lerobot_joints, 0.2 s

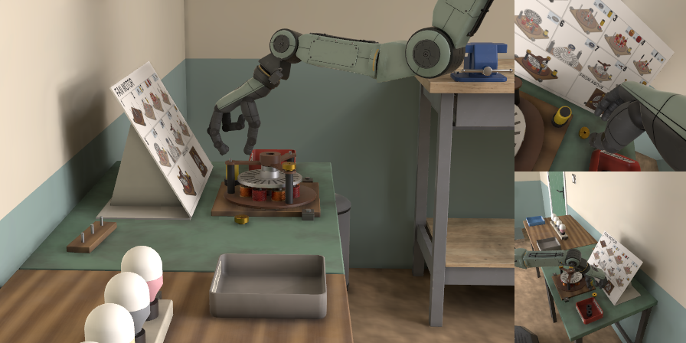R joints 30 20 75 14 -61 -23, 650 -263 82, -1 1 -100, 98 -18 -1, 37, tips 19 28 149, 31 84 150, 8 84 150, -14 48 79. Torso joints 772. Base. Camera 529 1663 511, 4 -97 -25, -100 -4 -1
{"j1.pos": 30.3, "j2.pos": 20.1, "j3.pos": 75.3, "j4.pos": 13.6, "j5.pos": -61.5, "j6.pos": -22.7, "grip.pos": 32, "thumb_x.pos": 19.1, "thumb_y.pos": 28.2, "thumb_z.pos": 149.0, "index_x.pos": 30.5, "index_y.pos": 83.8, "index_z.pos": 149.6, "middle_x.pos": 8.2, "middle_y.pos": 84.4, "middle_z.pos": 149.9, "ring_x.pos": -13.8, "ring_y.pos": 48.5, "ring_z.pos": 79.5, "t1.pos": 771.8, "forward.pos": 0.0, "left.pos": 0.0, "turn_left.pos": 0.0}

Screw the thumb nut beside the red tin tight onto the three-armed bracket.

{"j1.pos": 30.0, "j2.pos": 19.7, "j3.pos": 74.0, "j4.pos": 13.5, "j5.pos": -59.1, "j6.pos": -23.0, "grip.pos": 32, "thumb_x.pos": 19.0, "thumb_y.pos": 28.3, "thumb_z.pos": 149.0, "index_x.pos": 30.5, "index_y.pos": 83.7, "index_z.pos": 149.6, "middle_x.pos": 8.2, "middle_y.pos": 84.4, "middle_z.pos": 150.0, "ring_x.pos": -13.8, "ring_y.pos": 48.6, "ring_z.pos": 78.7, "t1.pos": 771.8, "forward.pos": 0.0, "left.pos": 0.0, "turn_left.pos": 0.0}
